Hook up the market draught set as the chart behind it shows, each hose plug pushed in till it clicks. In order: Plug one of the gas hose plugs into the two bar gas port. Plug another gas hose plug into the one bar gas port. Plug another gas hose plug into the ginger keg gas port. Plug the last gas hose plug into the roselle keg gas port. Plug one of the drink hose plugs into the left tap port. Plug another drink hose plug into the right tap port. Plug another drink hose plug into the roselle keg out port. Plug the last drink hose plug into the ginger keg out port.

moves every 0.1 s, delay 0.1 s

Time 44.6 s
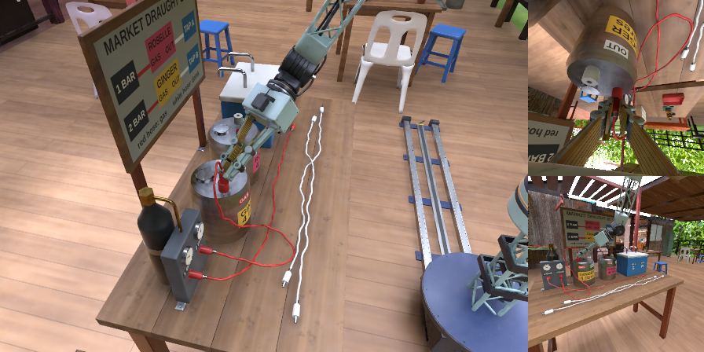C543 R480649414445558440574500433015e591503452

R500506500501500499500
R500503500
R500502500501501499500
hold
R500502500500500500500
hold
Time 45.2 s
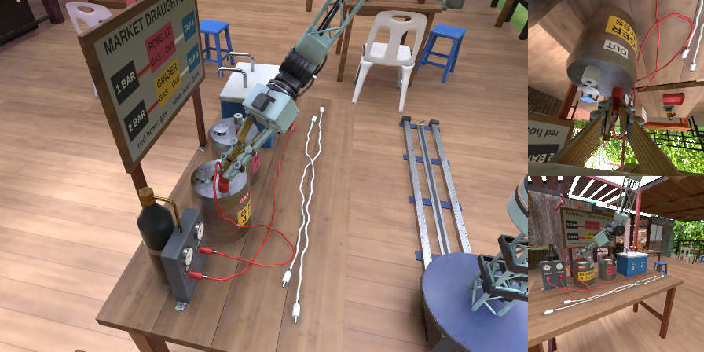C543 R480649414444557440573500432015e592503452

hold
R500502500501501501519
hold
hold
hold
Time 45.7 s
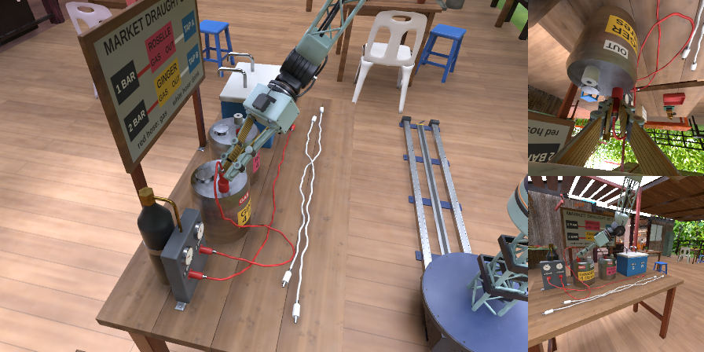C543 R480650414444557440573500432024e592503452

hold
hold
R501498501
R506491506
R511483512500500499500
